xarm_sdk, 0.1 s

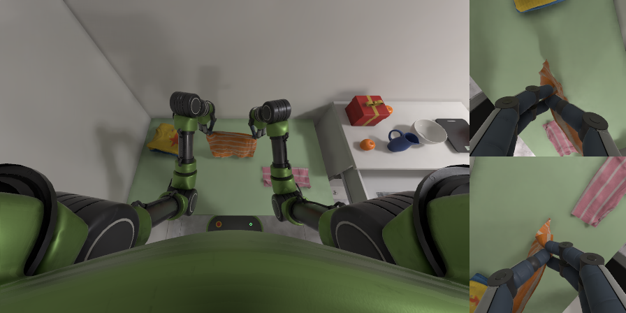R 519 -97 1051, 0 0 -100, -82 -57 0, 0, tips 0 -6 145, 12 5 147, -12 4 147. L 520 117 1082, 0 0 -100, 84 -54 0, 0, tips 0 5 145, 12 -2 146, -12 -4 147. Base. Head 0 64. Camera 96 0 1683, 43 0 -90, 0 -100 0
right.set_servo_cartesian([519.4, -97.0, 1050.6, 180.0, 0.0, -55.2])
right.set_gripper_position(0)
right.move_thumb(0.0, -5.7, 145.2)
right.move_index(11.5, 5.1, 146.6)
right.move_middle(-11.5, 4.0, 146.6)
left.set_servo_cartesian([520.1, 117.0, 1082.3, 180.0, 0.1, 57.0])
left.set_gripper_position(0)
left.move_thumb(0.0, 4.8, 144.5)
left.move_index(11.5, -1.5, 146.4)
left.move_middle(-11.5, -3.8, 146.7)
base.move(0.0, 0.0, 0.0)
head.move(0.1, 64.2)

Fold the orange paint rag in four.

right.set_servo_cartesian([458.4, -97.5, 1049.0, 179.9, 0.1, -53.1])
right.set_gripper_position(3)
right.move_thumb(0.0, 13.8, 134.8)
right.move_index(11.5, -10.1, 138.9)
right.move_middle(-11.5, -11.1, 139.0)
left.set_servo_cartesian([457.7, 116.9, 1081.7, 180.0, 0.1, 55.1])
left.move_thumb(0.0, -13.2, 134.6)
left.move_index(11.5, 13.1, 138.6)
left.move_middle(-11.5, 11.4, 139.0)
base.move(-0.1, 0.2, 0.0)
